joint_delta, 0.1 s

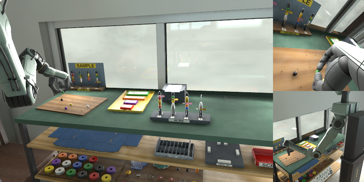R joints -37 23 88 -40 -101 71, 611 235 71, 4 -3 -100, 70 -71 5, 0, tips 22 41 129, 25 67 131, 8 52 81, -13 50 72. Torso joints 672. Base. Camera -364 -591 466, 88 35 -32, 35 -94 -6

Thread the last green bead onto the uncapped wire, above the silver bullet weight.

R551451593518515409500t501504498i500497498m500500500r500500500 B500500500
